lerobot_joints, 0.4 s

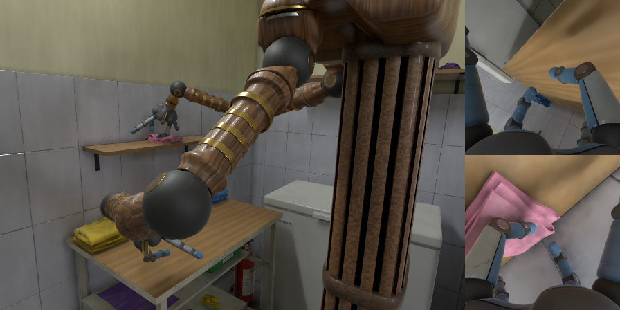R joints 18 69 -64 78 34 -82 47, 959 -53 448, 62 0 -79, 79 0 62, 40, tips 0 -30 179, 146 0 157, 0 30 179, -146 0 158. L joints 94 56 -117 103 96 -64 -84, 474 285 110, 0 -71 -71, 0 71 -71, 40, tips 0 29 179, 145 0 159, 0 -30 179, -146 0 158. Torso joints 524. Base. Camera -211 897 592, 56 -81 -17, -82 -58 3
{"right_j1.pos": 18.1, "right_j2.pos": 69.2, "right_j3.pos": -64.5, "right_j4.pos": 77.6, "right_j5.pos": 34.1, "right_j6.pos": -82.4, "right_j7.pos": 47.4, "right_grip.pos": 20, "right_thumb_x.pos": 0.0, "right_thumb_y.pos": -29.5, "right_thumb_z.pos": 178.7, "right_index_x.pos": 146.1, "right_index_y.pos": 0.1, "right_index_z.pos": 157.5, "right_middle_x.pos": -0.2, "right_middle_y.pos": 29.8, "right_middle_z.pos": 179.2, "right_ring_x.pos": -146.0, "right_ring_y.pos": -0.2, "right_ring_z.pos": 157.6, "left_j1.pos": 94.0, "left_j2.pos": 56.4, "left_j3.pos": -117.0, "left_j4.pos": 103.0, "left_j5.pos": 96.5, "left_j6.pos": -63.9, "left_j7.pos": -84.5, "left_grip.pos": 21, "left_thumb_x.pos": 0.0, "left_thumb_y.pos": 29.5, "left_thumb_z.pos": 178.9, "left_index_x.pos": 144.6, "left_index_y.pos": -0.1, "left_index_z.pos": 158.9, "left_middle_x.pos": -0.1, "left_middle_y.pos": -30.2, "left_middle_z.pos": 179.2, "left_ring_x.pos": -145.8, "left_ring_y.pos": 0.2, "left_ring_z.pos": 157.5, "t1.pos": 523.9, "forward.pos": 0.0, "left.pos": 0.0, "turn_left.pos": 0.0}

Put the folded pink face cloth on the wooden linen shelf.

{"right_j1.pos": 19.2, "right_j2.pos": 68.6, "right_j3.pos": -64.6, "right_j4.pos": 79.7, "right_j5.pos": 33.9, "right_j6.pos": -83.3, "right_j7.pos": 47.7, "right_grip.pos": 21, "right_thumb_x.pos": 0.0, "right_thumb_y.pos": -30.9, "right_thumb_z.pos": 179.3, "right_index_x.pos": 145.5, "right_index_y.pos": 0.1, "right_index_z.pos": 157.6, "right_middle_x.pos": -0.3, "right_middle_y.pos": 29.7, "right_middle_z.pos": 179.3, "right_ring_x.pos": -146.5, "right_ring_y.pos": -0.2, "right_ring_z.pos": 157.3, "left_j1.pos": 94.0, "left_j2.pos": 56.4, "left_j3.pos": -117.0, "left_j4.pos": 103.0, "left_j5.pos": 96.5, "left_j6.pos": -63.9, "left_j7.pos": -84.4, "left_grip.pos": 21, "left_thumb_x.pos": 0.0, "left_thumb_y.pos": 29.5, "left_thumb_z.pos": 178.9, "left_index_x.pos": 145.9, "left_index_y.pos": -0.1, "left_index_z.pos": 157.9, "left_middle_x.pos": -0.1, "left_middle_y.pos": -30.8, "left_middle_z.pos": 178.4, "left_ring_x.pos": -145.8, "left_ring_y.pos": 0.2, "left_ring_z.pos": 157.5, "t1.pos": 523.8, "forward.pos": 0.2, "left.pos": 0.0, "turn_left.pos": 0.0}
